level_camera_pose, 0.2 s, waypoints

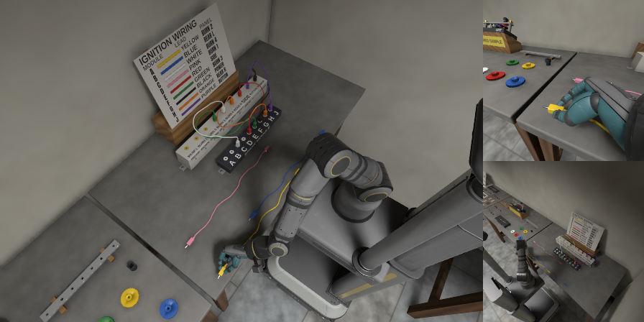R -52 975 194, -41 73 -55, -81 -2 59, 1, tips 12 28 104, 14 48 105, 6 37 56. Base. Camera 1873, 1 85 52, 100 -1 0
R487744298459573445419498559001t500500500i500500500m500500500 B500500500

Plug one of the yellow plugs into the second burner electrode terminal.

R483734316466585459412486544000t503522491i503478489m500500498
